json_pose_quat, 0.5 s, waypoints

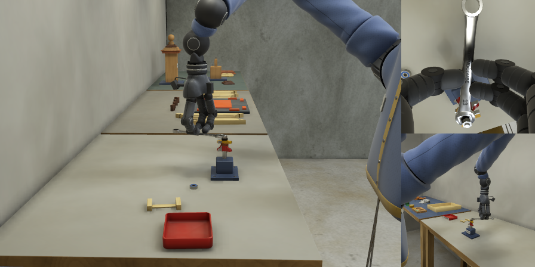R 660 -99 118, -2 -3 -100, -35 -94 3, 5, tips 0 -15 160, 15 12 161, -15 12 161. Base. Camera 447 1229 440, 15 -96 -23, -99 -15 -1
{"arm": {"position": [0.660, -0.099, 0.118], "rotation": [0.015, 0.984, -0.179, -0.005], "gripper": 0.005, "thumb": [0.000, -0.015, 0.160], "index": [0.015, 0.012, 0.161], "middle": [-0.015, 0.012, 0.161]}, "base": [0.000, 0.000, 0.000]}

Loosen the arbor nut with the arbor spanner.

{"arm": {"position": [0.683, -0.014, 0.106], "rotation": [0.002, 0.857, -0.515, 0.000], "gripper": 0.000, "thumb": [0.000, -0.001, 0.150], "index": [0.015, -0.002, 0.153], "middle": [-0.015, -0.001, 0.153]}}
